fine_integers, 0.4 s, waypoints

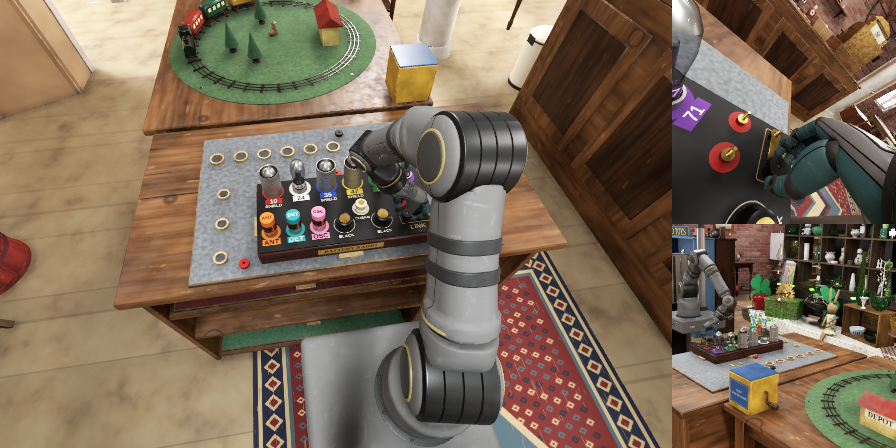R 439 -91 87, 0 -1 -100, -38 -92 1, 23, tips 11 20 104, 18 57 105, 3 55 105. Base. Head -9 56. Camera 10 148 725, 55 -8 -83, -15 -99 0
43866,-9121,8702,30746,-6114,11,2288,1072,2014,10449,1829,5653,10508,328,5471,10491,0,0,0,-1502,9803

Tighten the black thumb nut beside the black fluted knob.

44036,-9074,8736,31251,2973,38,3235,1173,1609,10449,1826,6110,10504,328,6122,10491,4,12,1,-1497,9801
